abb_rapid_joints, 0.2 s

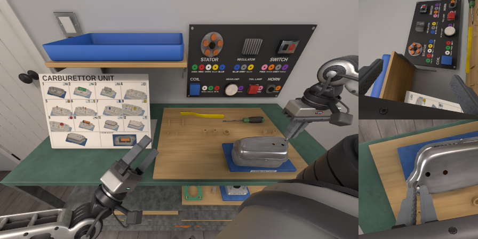R joints 91 129 -85 122 -88 95 -156, 160 -521 135, 0 0 -100, 52 86 0, 8. L joints 78 23 -127 114 -84 -57 -136, 345 -102 155, 30 -91 30, 32 -20 -93, 110. Torso joints 406. Base. Head -33 40. Camera 111 -46 449, 64 -42 -64, -54 -84 0
T_ROB_R: MoveAbsJ [91.3,129.1,-85.5,122.0,-87.9,95.2,-155.8], vmax, fine, tool0;
T_ROB_R: g_MoveTo 8.0;
T_ROB_L: MoveAbsJ [78.3,23.3,-126.9,114.2,-84.3,-57.3,-135.8], vmax, fine, tool0;
T_ROB_L: g_MoveTo 110.0;
Set_torso [405.7];
Set_base [0.0,0.0,0.0];
Set_head [-33.0,40.0];

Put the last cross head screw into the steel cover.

T_ROB_R: MoveAbsJ [91.2,128.9,-85.8,121.9,-88.1,94.9,-155.6], vmax, fine, tool0;
T_ROB_R: g_MoveTo 5.5;
